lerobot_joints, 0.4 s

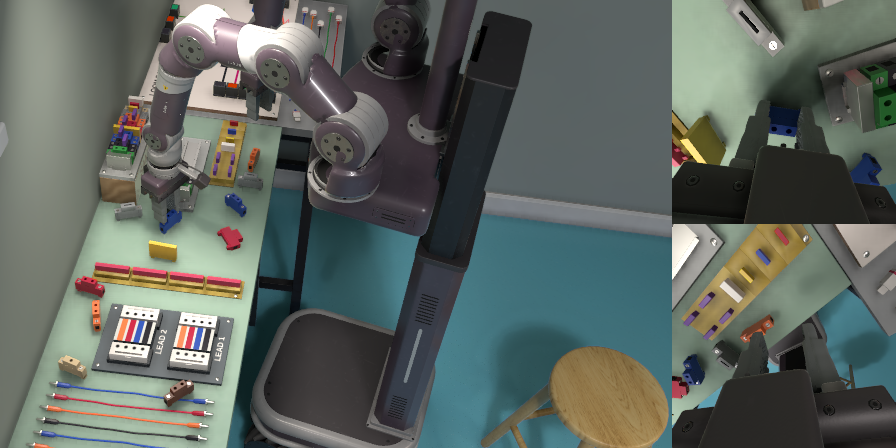R joints -1 21 50 102 1 6 19, 345 -185 123, 0 0 -100, -34 -94 0, 37. L joints -9 53 33 82 0 13 -8, 441 126 44, 0 0 -100, -30 -95 0, 29. Torso joints 805. Base. Camera -127 1296 1378, 12 -69 -72, -95 -28 11
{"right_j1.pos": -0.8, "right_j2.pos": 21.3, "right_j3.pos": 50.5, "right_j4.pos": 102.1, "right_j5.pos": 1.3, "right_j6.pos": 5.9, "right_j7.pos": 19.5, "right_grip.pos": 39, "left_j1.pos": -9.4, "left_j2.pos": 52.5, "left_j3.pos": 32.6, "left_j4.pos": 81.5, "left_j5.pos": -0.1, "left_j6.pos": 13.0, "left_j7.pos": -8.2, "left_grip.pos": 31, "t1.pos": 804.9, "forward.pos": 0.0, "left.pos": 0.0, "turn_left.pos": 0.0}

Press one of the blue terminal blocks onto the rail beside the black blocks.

{"right_j1.pos": -0.8, "right_j2.pos": 21.3, "right_j3.pos": 50.5, "right_j4.pos": 102.1, "right_j5.pos": 1.3, "right_j6.pos": 5.9, "right_j7.pos": 19.5, "right_grip.pos": 39, "left_j1.pos": -9.5, "left_j2.pos": 48.5, "left_j3.pos": 32.5, "left_j4.pos": 84.4, "left_j5.pos": -0.1, "left_j6.pos": 14.5, "left_j7.pos": -10.2, "left_grip.pos": 0, "t1.pos": 804.9, "forward.pos": -0.1, "left.pos": -0.1, "turn_left.pos": 0.0}
